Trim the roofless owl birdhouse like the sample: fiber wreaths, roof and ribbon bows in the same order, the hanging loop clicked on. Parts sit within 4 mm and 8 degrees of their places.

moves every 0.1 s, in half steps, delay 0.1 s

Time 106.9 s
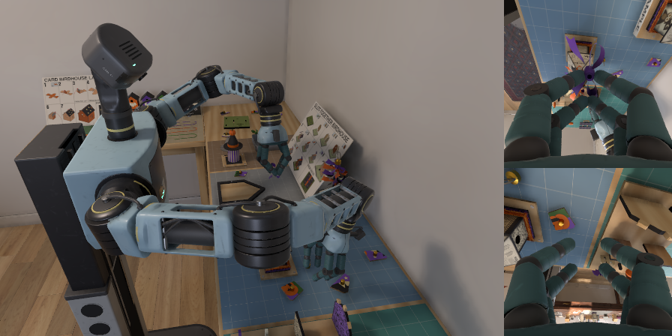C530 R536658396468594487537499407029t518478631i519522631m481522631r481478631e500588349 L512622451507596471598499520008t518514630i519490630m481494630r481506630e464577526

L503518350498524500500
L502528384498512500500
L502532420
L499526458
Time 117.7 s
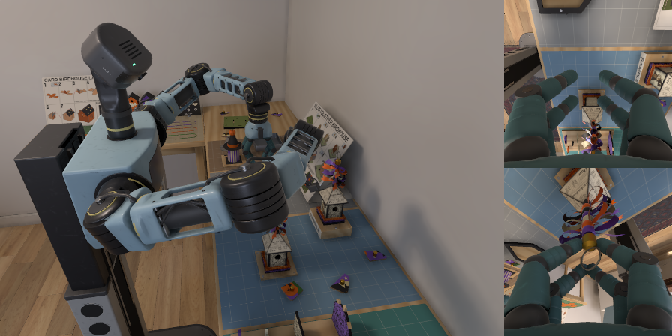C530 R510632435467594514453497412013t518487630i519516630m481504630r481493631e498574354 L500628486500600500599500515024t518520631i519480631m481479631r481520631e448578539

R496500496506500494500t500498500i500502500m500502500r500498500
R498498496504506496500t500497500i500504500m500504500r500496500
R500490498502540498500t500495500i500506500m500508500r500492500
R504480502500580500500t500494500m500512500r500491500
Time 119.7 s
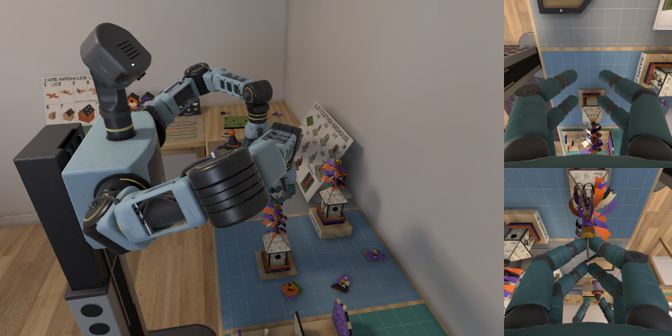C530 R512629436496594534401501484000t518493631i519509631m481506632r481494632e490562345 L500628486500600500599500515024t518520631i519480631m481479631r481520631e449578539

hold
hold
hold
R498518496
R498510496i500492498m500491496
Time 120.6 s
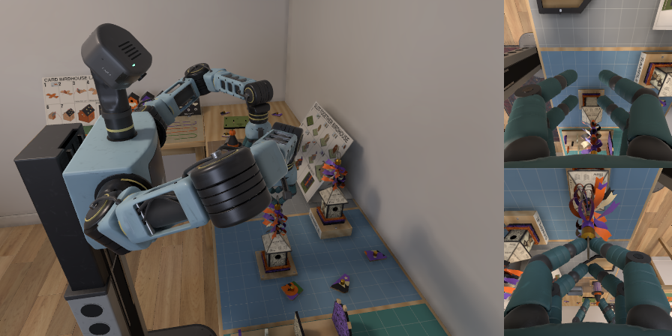C530 R512629437495594533401500484011t519486631i519513630m481512631r481488631e490563345 L500628486500600500599500515024t518520631i519480631m481479631r481520631e449578539

R496480496i500510500r500489500
R500464492t500497500i500504500m500505500
R512450476498500500500
R525448451494500498500
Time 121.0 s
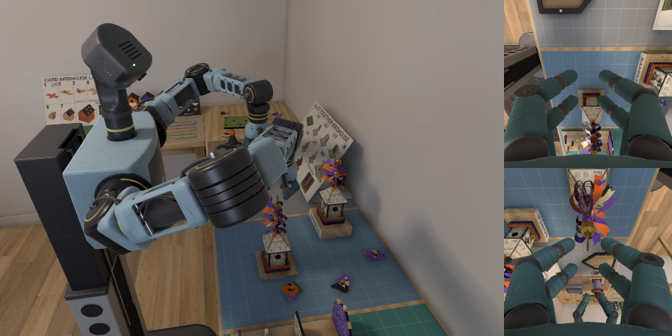C530 R513624436495594534401500484029t518477631i519523631m481522631r481478631e489562344 L500628486500600500599500515024t518520631i519480631m481479631r481520631e448578539

R544468419484500498500
R560494393472500497500
R570516377464500497500
R573528373460498495500e500494506
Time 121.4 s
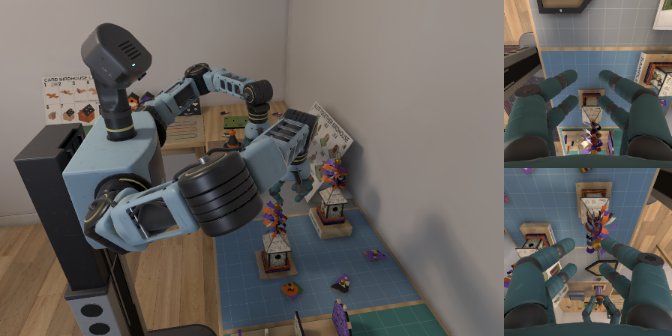C530 R522620420496598522401500484029t518477631i519523631m481522631r481477631e487562339 L500628486500600500599500515024t518520631i519480631m481479631r481520631e448578539

R572534375462498495500e502496508
R566534385466498495500
R550530407476500496500
R537524431
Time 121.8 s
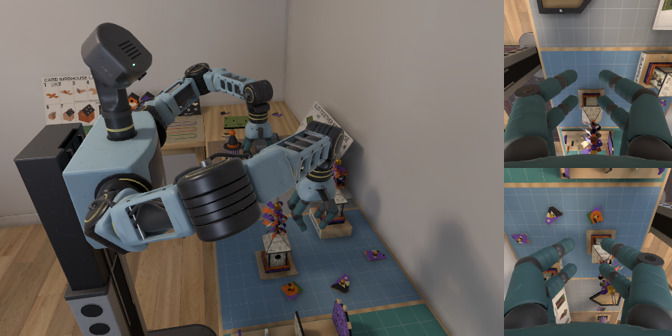C530 R533626401498600503401499483029t518477631i519523631m481522631r481477631e486563337 L500628486500600500599500515024t518520631i519480631m481479631r481520631e448578539

R521516458
hold
hold
hold
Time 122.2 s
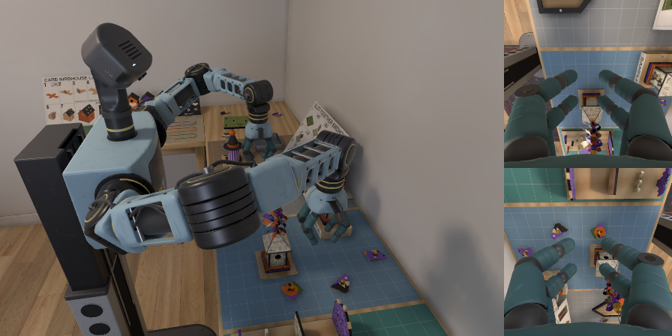C530 R536627396499600501401499483029t518477631i519523631m481522631r481477631e486564336 L500628486500600500599500515024t518520631i519480631m481479631r481520631e448578539

hold
hold
hold
hold
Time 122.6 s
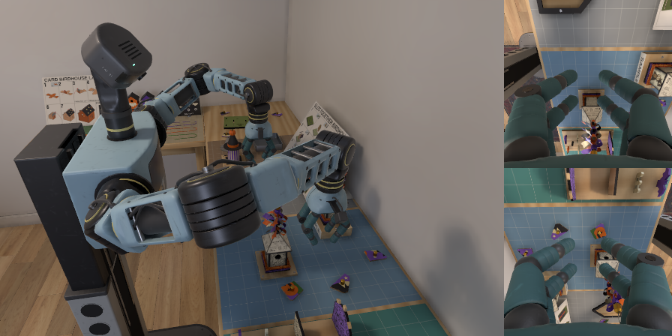C530 R536627396499600500401499483029t518477631i519523631m481522631r481477631e486564336 L500628486500600500599500515024t518520631i519480631m481479631r481520631e448578539

hold
hold
hold
hold
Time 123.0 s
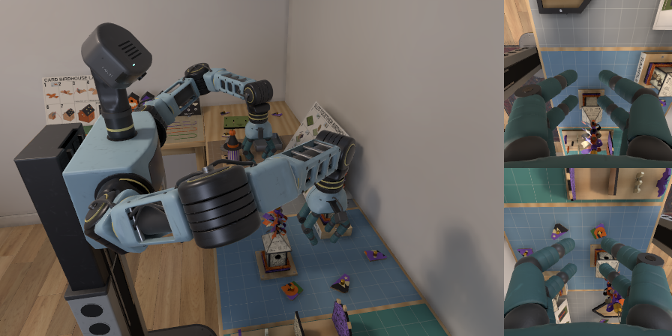C530 R536627396499600500401499483029t518477631i519523631m481522631r481477631e486564336 L500628486500600500599500515024t518520631i519480631m481479631r481520631e448578539

hold
hold
R498502496
done
